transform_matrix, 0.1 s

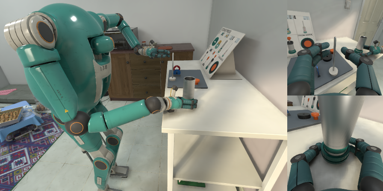R 544 11 796, 68 67 -28, 72 -68 12, 66, tips 0 -42 146, 12 41 146, -12 42 146. L 423 322 955, 87 -48 -6, -48 -88 0, 29, tips 0 24 145, 12 -22 146, -12 -23 147. Base. Camera 459 -687 1205, -18 86 -47, 98 16 -7
right matrix: 0.117 0.720 0.684 0.544 0.284 -0.685 0.671 0.011 0.952 0.115 -0.284 0.796; gripper: 0.066; thumb: 0.000 -0.042 0.146; index: 0.012 0.041 0.146; middle: -0.012 0.042 0.146
left matrix: 0.050 -0.482 0.875 0.423 -0.027 -0.876 -0.481 0.322 0.998 0.000 -0.057 0.955; gripper: 0.029; thumb: 0.000 0.024 0.145; index: 0.012 -0.022 0.146; middle: -0.012 -0.023 0.147
base: 0.000 0.000 0.000

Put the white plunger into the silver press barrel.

right matrix: 0.118 0.720 0.684 0.544 0.284 -0.685 0.671 0.011 0.952 0.115 -0.285 0.796; gripper: 0.064; thumb: 0.000 -0.041 0.145; middle: -0.012 0.040 0.146
left matrix: 0.050 -0.483 0.874 0.424 -0.028 -0.876 -0.482 0.322 0.998 -0.001 -0.057 0.955; gripper: 0.030; middle: -0.012 -0.022 0.147
